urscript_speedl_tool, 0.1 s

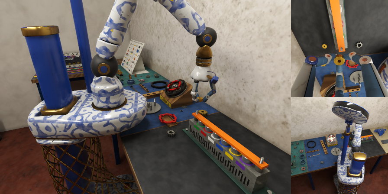R 223 323 680, 0 100 1, -95 -1 31, 22, tips 0 -20 145, 16 9 145, -16 9 145. Base. Camera 509, -2 41 91, 100 4 0

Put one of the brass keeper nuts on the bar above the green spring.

speedl(in_tool([0.004, 0.003, 0.037, 0.04, 0.02, -0.02]), a=5)
rq_move(241)
set_thumb([0.000, 0.000, 0.000])
set_index([0.000, 0.000, 0.000])
set_middle([0.000, 0.000, 0.000])
set_base([0.000, 0.000, 0.00])
